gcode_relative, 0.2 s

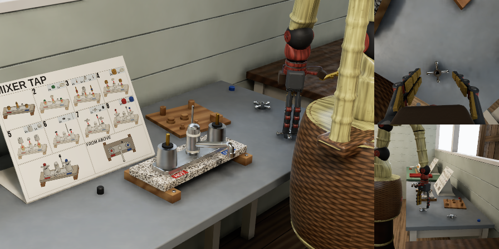R 396 -114 53, 0 0 -100, 75 -66 0, 88. Base. Camera -808 1242 810, 72 -57 -40, -60 -80 4

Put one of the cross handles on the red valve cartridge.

G91 G1 X0.7 Y-0.2 Z-10.8 A0.0 B0.0 C2.3 S88.2
